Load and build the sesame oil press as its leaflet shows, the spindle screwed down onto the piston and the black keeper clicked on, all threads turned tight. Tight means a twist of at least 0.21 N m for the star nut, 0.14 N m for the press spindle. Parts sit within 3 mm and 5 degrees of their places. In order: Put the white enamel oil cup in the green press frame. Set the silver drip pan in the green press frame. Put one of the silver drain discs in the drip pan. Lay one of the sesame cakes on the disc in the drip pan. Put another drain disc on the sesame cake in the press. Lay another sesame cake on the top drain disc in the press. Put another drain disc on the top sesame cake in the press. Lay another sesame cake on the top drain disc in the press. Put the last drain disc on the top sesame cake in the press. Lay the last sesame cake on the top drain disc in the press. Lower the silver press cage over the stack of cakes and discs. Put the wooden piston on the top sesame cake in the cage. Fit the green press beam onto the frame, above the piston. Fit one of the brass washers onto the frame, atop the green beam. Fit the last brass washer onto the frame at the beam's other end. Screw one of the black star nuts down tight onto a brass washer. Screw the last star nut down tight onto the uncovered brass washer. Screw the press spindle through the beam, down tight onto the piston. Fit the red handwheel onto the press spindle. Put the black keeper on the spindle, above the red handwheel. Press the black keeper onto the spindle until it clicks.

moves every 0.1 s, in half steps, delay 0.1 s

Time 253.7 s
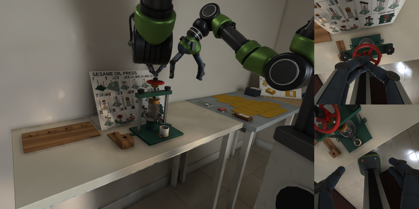C518 R531530437501600500598499519102t500440645i512559647m488559647e593512377 L500534465500600500592500539000t500501642i512498645m488499645e496502375

Lt500505502i500497501m500498501
hold
hold
Lt500504501i500497501m500497501
Lt500509501i500492501m500491501
Lt500515501i500486501m500484501
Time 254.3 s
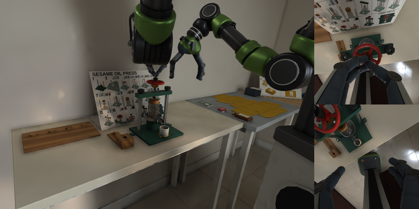C518 R531530437501600500598499519102t500440645i512559647m488559647e593513377 L500534464500600500592500539000t500506644i512494646m488496646e496502375

Lt500514501i500486501m500484501
Li500491500
Lm500495500
hold
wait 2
L501500499t500499501m500501500
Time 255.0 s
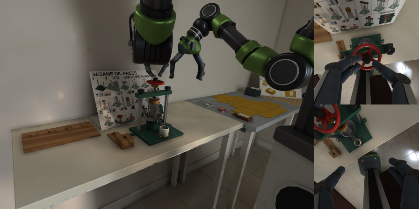C518 R531530437501600500598499519102t500440645i512559647m488559647e593513377 L500534465500600500592500539024t500522646i512480647m488480647e496502375

hold
L501502499t500499500
L501504499
L503512497
L504518499
L504522499
L504518499
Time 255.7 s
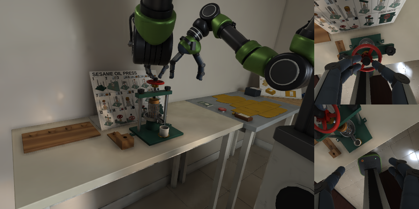C518 R531530437501600500598499519102t500440645i512559647m488559647e593513377 L500537465500600500592500539023t500521645i512480647m488481647e496502375

hold
hold
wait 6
Lt500496500i500505500m500506500
hold
Lt500496500i500505500m500501500
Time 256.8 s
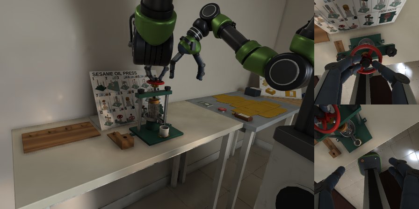C518 R531530437501600500598499519102t500440645i512559647m488559647e593513377 L501539465500600500592500539022t500520645i512481647m488481647e496503374

Lt500496500i500505500
Lt500499500i500501500m500504499
Lt500497499i500502499m500507498
Lt500496498i500503498m500509497
Lm500508498
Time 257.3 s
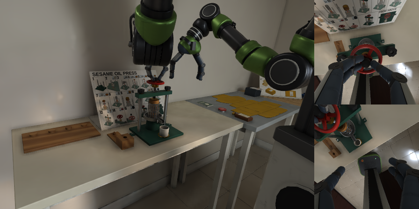C518 R531530437501600500598499519102t500440645i512559647m488559647e593513377 L501539465500600500592500539016t500517646i512485647m488482648e496503374

Lt500495498i500503499
Lm500508498
hold
hold
L503492497
L503488497
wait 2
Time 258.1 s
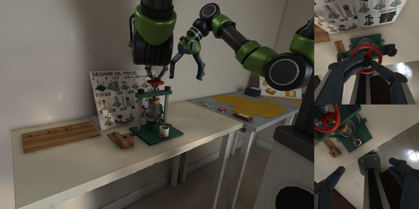C518 R531530437501600500598499519102t500440645i512559647m488559647e593513377 L501538465500600500592500539014t500516645i512486646m488484647e496503374

L500494497
Lt500498500m500503499
Lm500502499
hold
L501490499t500499500i500501500m500501500
L501474499t500500499i500499500m500500501
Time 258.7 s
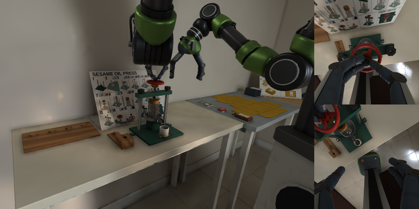C518 R531530437501600500598499519102t500440645i512559647m488559647e593513377 L501537465500600500592500539011t500515645i512487646m488486647e496502375

L494454491500498500500t500501499i500498500m500498500
L480440483500494500500t500505500i500494500m500494500
L458436466500488500500t500514501i500486501m500486500
L434440447500482500500t500513501i500486501m500486500
L415448435500478500500
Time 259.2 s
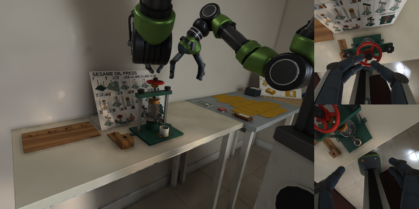C518 R531530437501600500598499519102t500440645i512559647m488559647e593513377 L498528463500600500591500541022t500520645i512481646m488481647e495502375

L404456426500474500500t500504500i500495500
L401464423500474500500t500502500
L400476422499474501500
L401490423499474501500
L406508425499474501500
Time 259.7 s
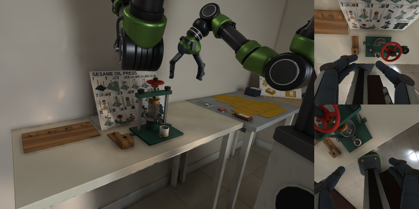C518 R531530437501600500598499519102t500440645i512559647m488559647e593513377 L478519448501600501582499557041t500530645i512471647m488471647e488506366

L421522437499478501500
L445534453
L469530474499494501500
hold
L499506496
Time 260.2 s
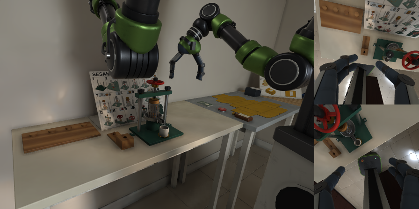C518 R531530437501600500598499519102t500440645i512559647m488559647e593512377 L462524436500600500574500568042t500530645i512471647m488471647e486509357

hold
hold
hold
hold
hold
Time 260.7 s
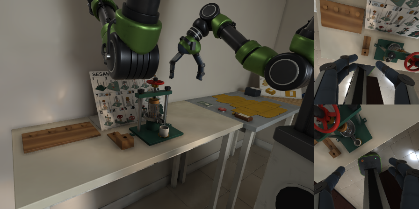C518 R531530437501600500598499519102t500440645i512559647m488559647e593512377 L462525436500600500574500568042t500530645i512471647m488471647e486510357

hold
hold
hold
hold
hold
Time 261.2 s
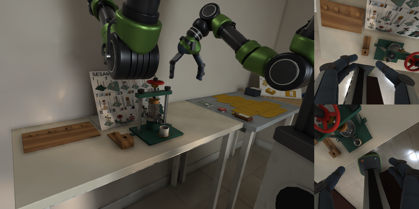C518 R531530437501600500598499519102t500440645i512559647m488559647e593512377 L462525436500600500574500568042t500530645i512471647m488471647e486510357

done
